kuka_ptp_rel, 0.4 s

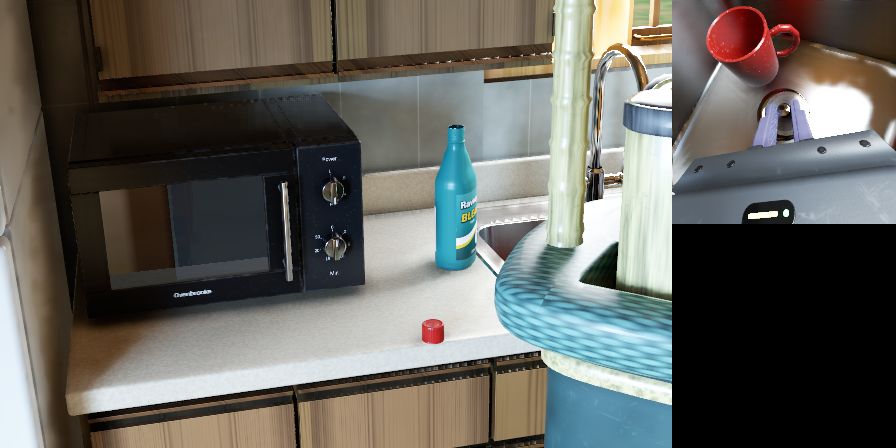R joints -25 90 -6 74 108 41 25, 566 328 48, 13 66 -74, 98 -19 0, 20. Torso joints 867. Camera -1191 -263 913, 78 52 -35, 55 -84 -4

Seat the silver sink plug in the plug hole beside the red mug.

PTP_REL {A1 -1.12, A2 2.75, A3 -0.45, A4 -2.54, A5 1.56, A6 0.08, A7 -0.06}
GRIP(0.2)
SET_torso({t1 2.8})
